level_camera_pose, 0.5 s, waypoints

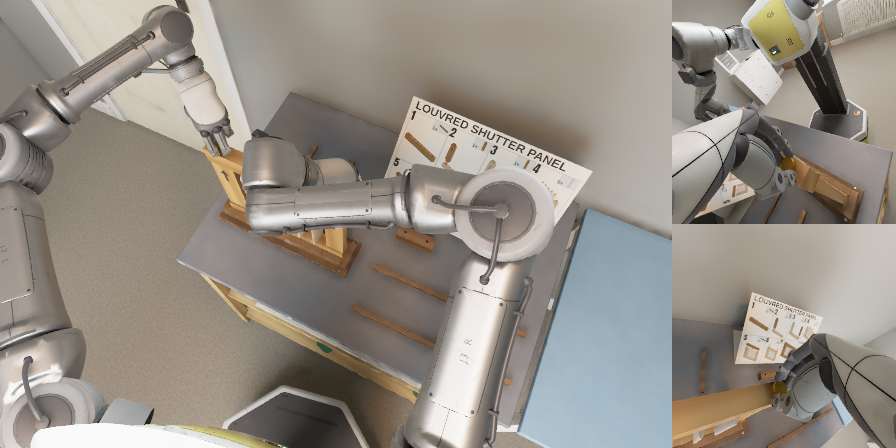R -19 780 416, -1 100 1, 93 1 37, 16, tips 16 34 134, 26 67 135, 7 66 135, -11 46 60. L -266 781 544, 2 100 0, -52 1 86, 16, tips 16 -34 133, 25 -67 135, 6 -66 135, -11 -47 60. Base. Camera 1100, -2 91 42, 100 2 0
R495695354499600501593501537016t500500500i500500500m500500500r500500500 L433695386502600500448501586016t500500500i500500500m500500500r500500500 B500500500

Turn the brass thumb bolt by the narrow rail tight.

R496695354500600500599500512001t500521493i498489496m499490497r500498502 L433696386500600500471500596002t502478492i498511496m500510496r500501500 B500500501
